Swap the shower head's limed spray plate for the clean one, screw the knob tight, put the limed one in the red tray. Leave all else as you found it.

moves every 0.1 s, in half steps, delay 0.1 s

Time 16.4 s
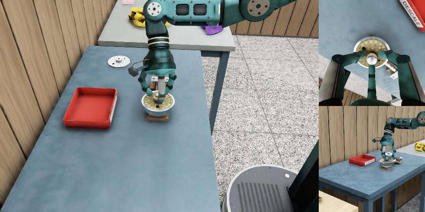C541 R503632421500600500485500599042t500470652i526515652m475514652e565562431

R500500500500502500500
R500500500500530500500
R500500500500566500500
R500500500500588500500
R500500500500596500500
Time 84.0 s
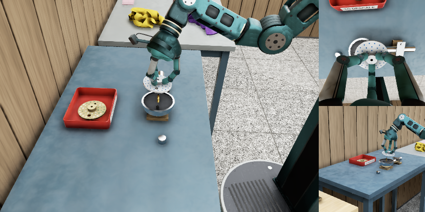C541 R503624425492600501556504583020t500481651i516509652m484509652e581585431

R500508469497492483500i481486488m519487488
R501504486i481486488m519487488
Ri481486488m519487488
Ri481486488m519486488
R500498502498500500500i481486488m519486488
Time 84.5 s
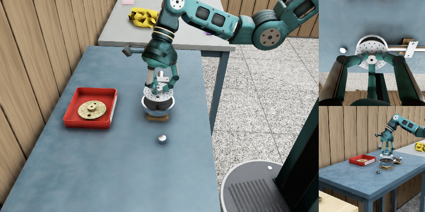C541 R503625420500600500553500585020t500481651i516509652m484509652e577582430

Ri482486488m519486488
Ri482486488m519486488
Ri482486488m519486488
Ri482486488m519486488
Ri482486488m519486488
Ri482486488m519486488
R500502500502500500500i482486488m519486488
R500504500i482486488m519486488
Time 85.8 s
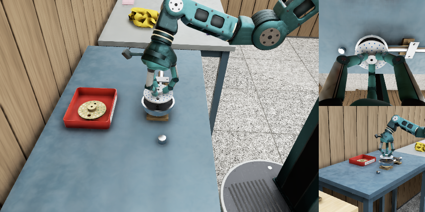C541 R503628421500600500553499585020t500481651i516509652m484509652e577582430

R500510500i482485488m518486488
R502510500i482485488m518486488
R500510500i482485488m518486488
R500510500i482485488m518486488
R500510500i482485488m518486488
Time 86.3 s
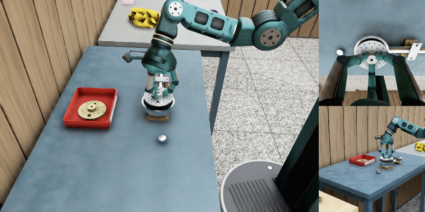C541 R503631421500600500553499585020t500481651i516509652m484509652e577582430

R500510500i482485488m518486488
R500510500i482485488m518486488
R500510500i482485488m518486488
R500510500i482485488m518486488
R500510500i482485488m518486488
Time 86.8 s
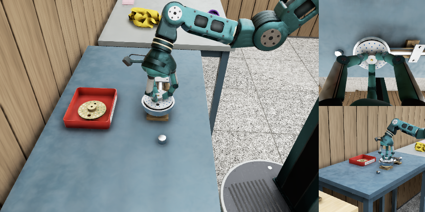C541 R503634421500600500553499585020t500481651i516509652m484509652e578582430

R500510500i482485488m518486488
R500510500i482485488m518486488
R500508500i482485488m518486488
R500508500i482485488m518486488
R502506500i482485488m518486488
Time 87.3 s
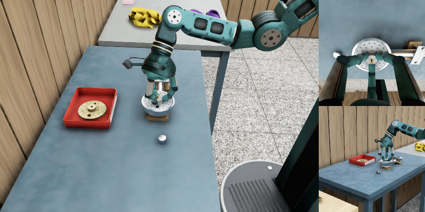C541 R503636421500600500553500585020t500481651i516509651m484509651e578582430

R500500500i482485488m518486488
R500500500i482485488m518486489
Ri482485488m518486489
Ri482485488m518486488
Ri482485488m518486488
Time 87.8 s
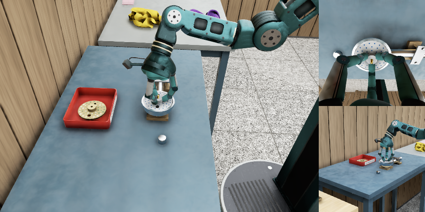C541 R503636421500600500553499585020t500481651i516509651m484509651e578583430

Ri482485488m518486488
Rt500512494i487489492m513490492
Rt500504498i496497498m504497498
R500498500t500499500i501500500m499500500
Rt500499500i501501500m499501500
Rt500498500i501501500m499501500
Rt500498500i502501500m498501500
Rt500493500i506504500m494504500
Rt500491500i509505500m492505500
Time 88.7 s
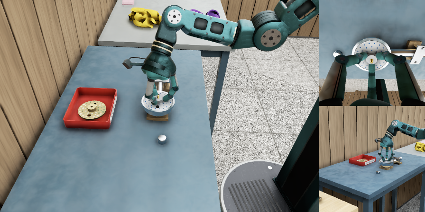C541 R503635421500600500553499585027t500477652i519511652m481511652e578583430

hold
Rt500496501
R500494500
R500482500
R501466492500498500500t500501500i499500500m501500500
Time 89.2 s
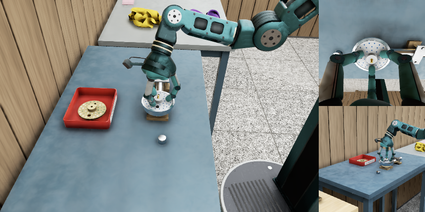C541 R503635421500600500553499585045t500469652i527515652m474515652e578583430

R504450478500492500500t500506498i493496498m507496498
R504456454500484500500t500502500i499499501m501499501
R507478428500474500500t500505498i495497498m506497498
R508496412500470500500t500498501i502501501m497501501
R509500406500468500500
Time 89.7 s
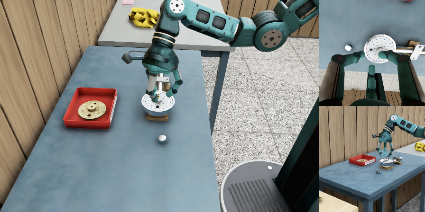C541 R504626411500600501543500590038t500472652i524514652m477513652e576581426

R508506412498470500500
R508516424498472500500
R505524448500480500500
R502528478
R501522496
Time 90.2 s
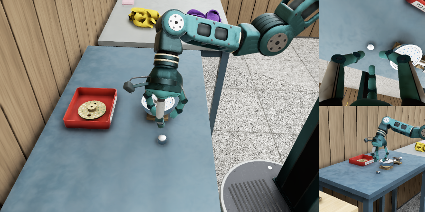C541 R506629390500600501518499598041t500471652i525514652m475515652e574579417

R500510500498500500500
hold
R500500502
hold
hold
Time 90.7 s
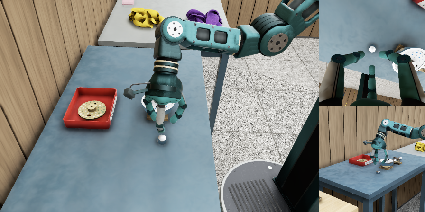C541 R506632390500600500518500598041t500471652i525514652m475515652e574579417

hold
R500516500
R500536500
R498558500
R498572500
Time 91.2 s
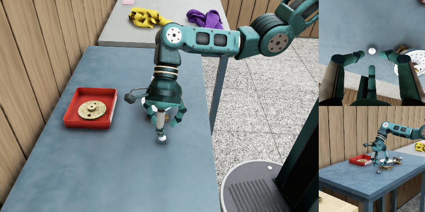C541 R506637390500600500518500598041t500471652i525514652m475515652e574579417

R500562500
R500540502t500503500i498499500m502499500
R500518502t500508500i493496500m507496500
R500506500t500512500i490494500m510494500
Rt500511500i490494500m510494500
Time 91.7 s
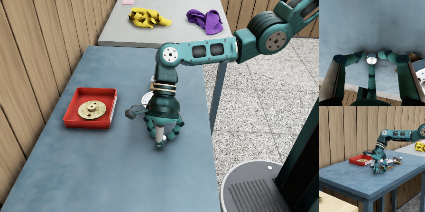C541 R506649390500600500518500598029t500478653i520512652m480512652e573578417

Rt500503499i497498499m503498499
R500500500t500506497i492495496m508495496
Rt500511494i486492492m514492492
Rt500513494i485491491m516491491
hold
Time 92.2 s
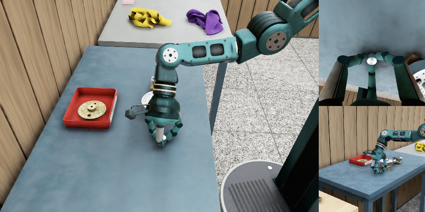C541 R506649390500600500518500598021t500482652i516509652m483510652e573578417

Rt500511495i486492492
hold
hold
R500498500
hold
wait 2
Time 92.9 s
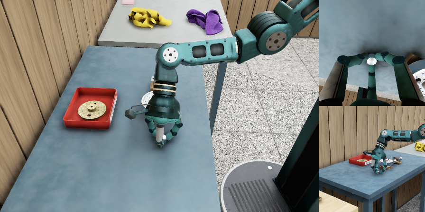C541 R506649390500600500518500598020t500482652i516509651m484509651e573578417

R500486500
R500470500
R500444500
R502422500
R499410504
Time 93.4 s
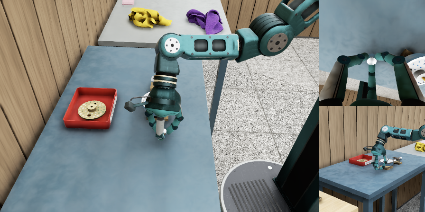C541 R506640390500600500518500598020t500482652i516509651m484509651e574579417

R497410514500496500500
R495424540500486500500
R494446566500476498500
R493472584500470498500
R489490592500468498500
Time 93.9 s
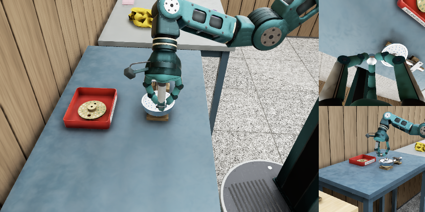C541 R505620400500600500505500600020t500482652i516509651m484509651e571577421

R491500592500468498500
R493502582500470500500
R496510554500480500500
R497516528500490500500
R500512510
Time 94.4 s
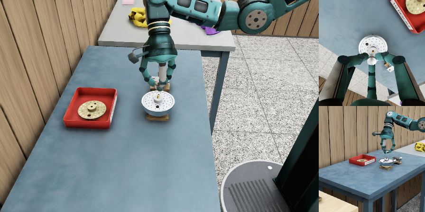C541 R503622420500600499481501598020t500482652i516509651m484509651e565571431

hold
R500500498502500500500
Rm514491493
hold
R500500500m514491493
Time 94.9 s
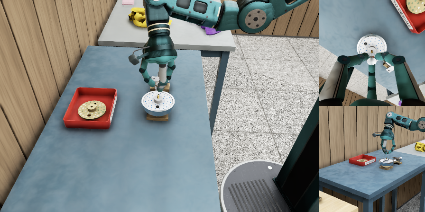C541 R503623421500600500480500598020t500482652i516509651m484510652e565570432

Ri487492493m514491492
hold
hold
R500500500i487492493m514491492
R498504500i487491493m513491493
R498508500i487491493m513491493
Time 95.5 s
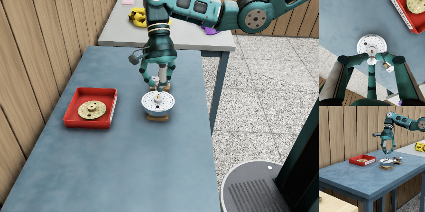C541 R503623421500600500480500598020t500482652i516509651m484509652e565570432

R498508500i487491493m513491493
R500508500i487491493m513491493
R500510500i487491493m513490493
R502510500m513490492
R500510500m513490492
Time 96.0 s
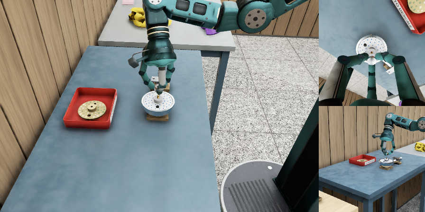C541 R503625421500600500480500598020t500482652i516509651m484509652e565570432

R500510500m513490492
R500510500i487491493m513490493
R500510500i487491493m513490493
R500510500i487491493m513490493
R500508500i487491492m513490492
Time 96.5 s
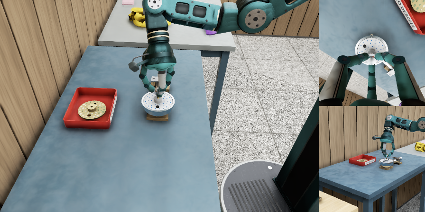C541 R503628421500600500480500598020t500482652i516509652m484509652e565570432

R500510500i487491493m513490492
R500510500i487491493m513490492
R500508500i487491493m513490493
R500510500i487491493m513490493
R500510500i487491493m513490493
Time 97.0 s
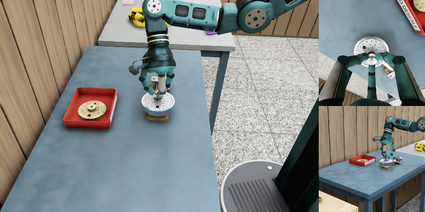C541 R503631421500600500480500598020t500482652i516509652m484509652e565570432

R500506500i487491492m513490492
R500504500i487491493m513490492
Ri488491493m513490492
Ri488491493m513490492
R500504500t500512494i488491493m513490492
Rt500511495i489491494m512491493
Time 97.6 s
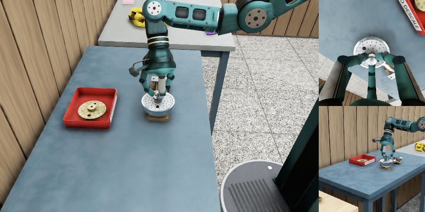C541 R503632421500600500480500598020t500482652i516509651m484509651e565570432

Ri489492494m511491494
R500506500500522500500t500510495i489492494m511491494
R500506502500562500500i490492494m511491494
R500506502500590500500i490492495m511491494
R500506500500600500500t500510496i491492495m510491494
R500506500500602500500i491492495m510491494
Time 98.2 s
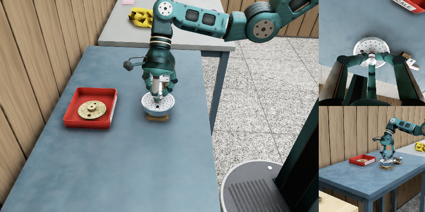C541 R503632421500600501527500596020t500481651i516509651m484509651e572577431

R500506500498602500500i491492495m510491494
R500506500500602500500i491492495m510491495
R500506500500600500500i491492495m510491495
R500506500500580502500t500505498i495496498m505495498
R500504500500546502500t500499500i499500500m501500500
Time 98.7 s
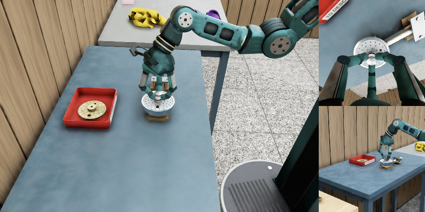C541 R503632421500600500593500537020t500482652i516509651m483510651e583586427

R498504500500518500500i501500500m499500500
R498506500t500499500i501501500m499501500
R498504500502478500500t500498500i502501500m498501500
R500502500502438500500t500497500i502501500m498501500
R500500500500410500500t500491500i508505500m492505500
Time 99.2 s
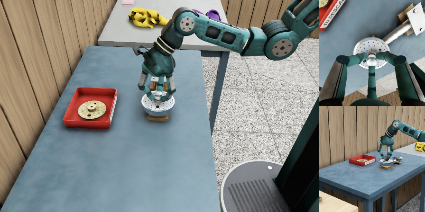C541 R503633421500600501590500544027t500478652i519511652m481511652e584587426

R500498502498400500500t500491500i508505500
R500498502500398500500
R498500502500398500500i504502501
R498500500500398500500t500498501
R498500500500400500500
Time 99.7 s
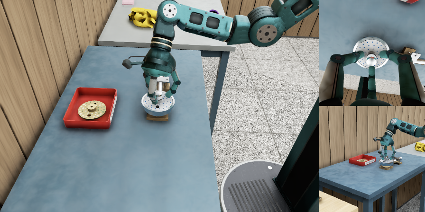C541 R503633421500600500526500597044t500470652i527515652m474515652e575580431

R498500500500402500500t500505500i496497500m504498500
R500498500498404500500t500511500i490494500m509495501
R500496500498420498500t500513500i489494500m509495501
R500492500500456498500t500511500i489494500m510494500
R502492498500484500500t500503499i496498498m504498498
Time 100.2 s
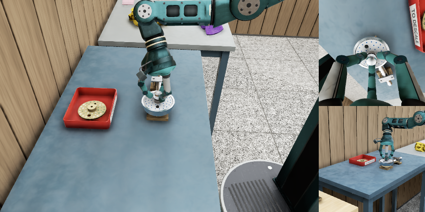C541 R503632421500600500447501585026t500479653i518511653m481511653e558561431

R502496500t500505496i494496496m506496496
R500498502500516500500t500507496i492496495m508496495
R500498502500558500500t500506497
R500496502502590500500
R502496502500604500500t500506497i493496496
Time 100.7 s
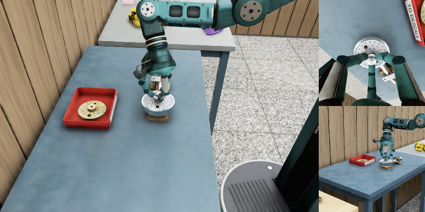C541 R503632421501600500478500598022t500480652i516509652m483510652e564569431

R502496500500596502500t500508497i491495495m509495495
R502496500500556502500t500509496i490494494m511494494
hold
R500496500500504500500i489494494
hold
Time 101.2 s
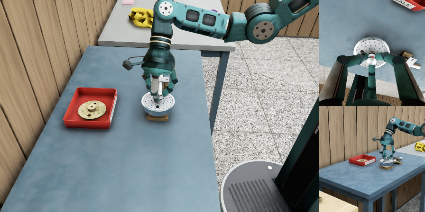C541 R503632421500600500523500597021t500481652i516509651m483510651e572578431

Rt500506497i493496496m508495496
Rt500505498i494496497m506496497
hold
R502494500
R502492500
hold
Rt500507497i491495495m509495495
Rt500508497i490494495m510494495
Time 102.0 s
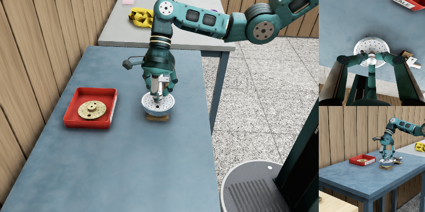C541 R503632421500600500523500597022t500481652i516509652m483510652e572578431

Rt500509496i489494494m511493494
R502494500500532500500
R502494502500576500500t500508496
R502494500500602500500t500507497i490494495m510494495
R502494500502608500500t500506497i492495495m509495495
R502494500500578502500t500503499i496498498m504498498
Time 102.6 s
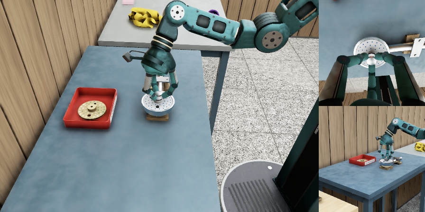C541 R503632421501600500572499570021t500481652i516509651m483510652e579583429

R500494500500538502500t500500499i501500500m499500500
R500494500500514500500t500499500
R500494500500502500500t500498500i501501500m499501500
R502500498502466500500t500498500i502501499m499500499
R502502500502422498500t500496500i503502499m498501499
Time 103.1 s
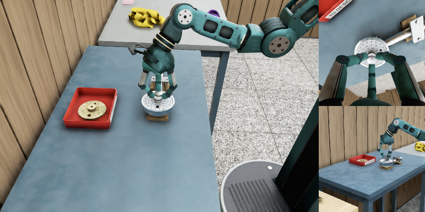C541 R503631421500600500587500550026t500479652i517510652m481511652e583586427

R502502500500398498500t500491500i508505500m493504500
R500502500498392500500i508505501
R500500502498390500500t500494501m494503501
R498498502500390500500t500500501i501500501m500500501
R498500500500392500500t500507501i494497501m506496501
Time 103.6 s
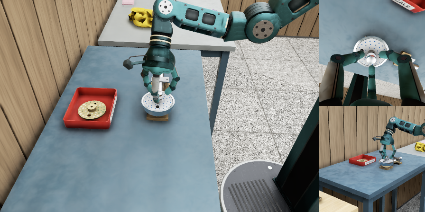C541 R503631421500600500509500600043t500470652i526515652m474515652e572577431

R500500498500394500500t500512500i490495500m510494500
R500498498498420500500t500513500i490494500m511494500
R500500498498462498500t500503499i497498499m504498499
R500500500500490500500t500505497i494497497m506496497
Rt500508495i490494494m511493493
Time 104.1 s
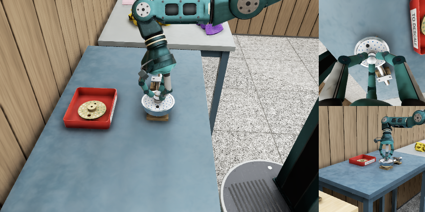C541 R503631421500600500444500583024t500479653i517510652m482510653e558560431

R500500502500528500500
R500500502500570498500
R500500502500596500500
R500498502500606500500t500509496m511493494
R500498500500608500500t500510496i490494495
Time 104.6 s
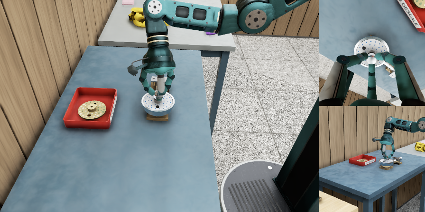C541 R503631421500600500494500600022t500480652i516509651m483510652e565571432

R500500500502608500500
R500500500502608500500
R502500500500608502500
R500498500500588502500t500505498i495497498m506496497
R500498500500548500500t500499500i499500500m501500500
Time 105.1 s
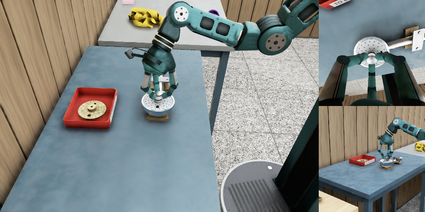C541 R503631421500600500584500554022t500481652i516509651m483510652e582586427

R500500500500516500500i501500500m499500500
R500500500t500498500i501501500m499501500
R500500500500500500500t500498500i502501500m499501500
Rt500497500i503501500m498501500
Rt500492500i508505500m492505499
Rt500492500m493504500
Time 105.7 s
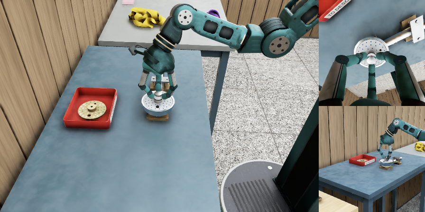C541 R503631421500600500588500547028t500477652i518511652m480511653e583586427

Ri507504501
R500504498t500497500
hold
hold
hold
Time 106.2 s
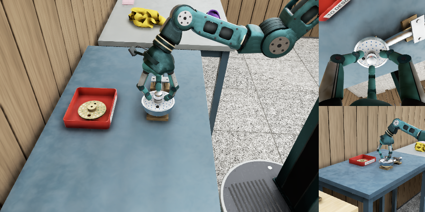C541 R503631421500600500588500547044t500469652i527515652m474515652e583586427

R502500500500454500500
R502500500500408500500
R498500502500392500500
R498500502500390500500
R498500502498390500500
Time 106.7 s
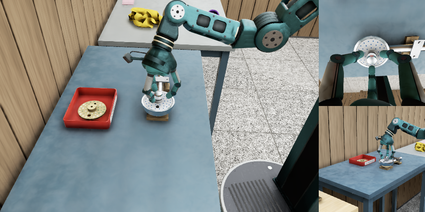C541 R503632421500600501542499591045t500469652i527515653m474515652e574579431

R498500500498392500500t500502500i497499500m502499500
R498498500500392500500t500508500i493496500m507496500
R498498500500398500500t500511500i489494500m510494500
R500498498498434500500t500512500i489494500m510494500
R502500498498472500500t500501500i497498499m503499499
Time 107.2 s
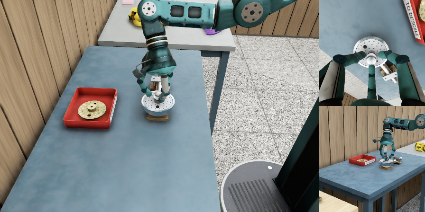C541 R503631421500600500450500586029t500477652i520511653m480511653e558561431

Rt500504498i494497497m506497497
R500500500502504500500t500507496i490494494m511494494
R500500500502538500500t500510495i487493493m513493493
R500500500500576500500t500509496
R500498502500598500500i489494494
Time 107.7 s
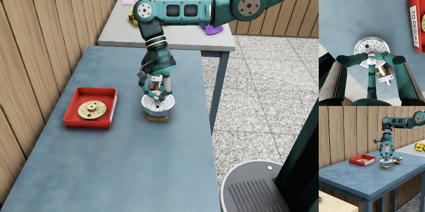C541 R503632421500600500454500589021t500480651i516509651m483510652e560564431

R500498502500606500500
R502498500500608500500
R502498500500608502500
R500498500500608502500
R500498500500608500500t500507497i491495495m510494495
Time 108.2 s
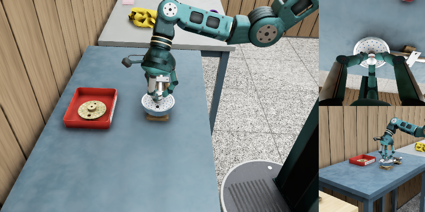C541 R503632421500600500556500583021t500480651i516509651m484509651e579584429

R500498500500580500500t500503499i496498498m505497498
R500498498500540500500t500499500i501500500m499500500
R500498500502512500500
R500498500t500498500i501501500m499501500
R500500498500468500500t500498500i502501500m499501500
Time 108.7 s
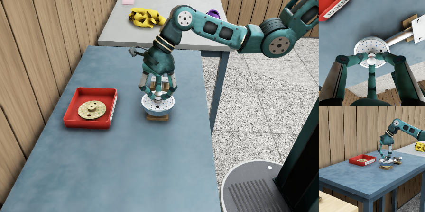C541 R503632421500600500588500547025t500479651i517510652m481511652e583586427

R502500498500422500500t500496500i503502500m498501499
R500500500500396500500t500492500i509505500m493504500
R498500502498390500500m493504500
R498500502498390500500t500494501i506504501m494504501
R500500502500390500500t500499501i500500501m500500501
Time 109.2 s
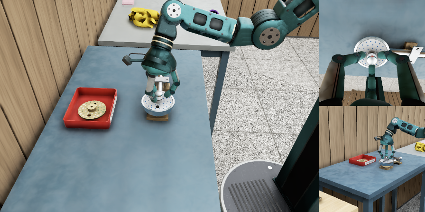C541 R503632421500600500538500592039t500472652i524514652m477514652e575580431

R500500500500392500500t500506501i494496501m506496501
R498498498500394500500t500511500i490494500m510494500
R500498498500422500500t500512500i489494500m511494500
R502500498500462498500t500502499i496498498m504498498
Rt500505497i493496496m507496496
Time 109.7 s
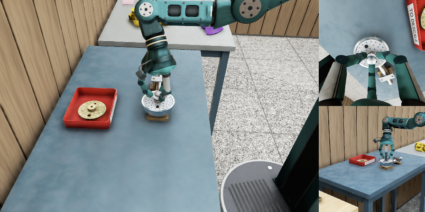C541 R503632421500600500448500586025t500479653i518510653m482510653e559562431

R500500500500498500500t500508495i489494493m512493493
R500500500500526500500t500510496i487493494m513492494
R498498500500566500500t500506498i492495496m508495496
R500498500500594502500i493496497
R500498502500604502500
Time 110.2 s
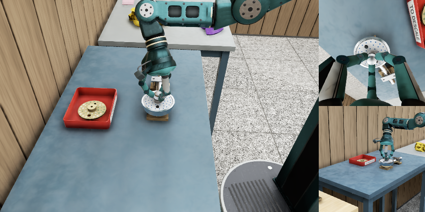C541 R503632421501600500464500593021t500480651i516509651m484509652e561566431

R500498500500608500500m509495496
R500498500500608500500t500508497i491494495m510494495
R500498500500608500500t500509496i489493494m511493494
R500498500500608500500i489493494m512493493
R500498500500590502500t500505498i494496497m507496497
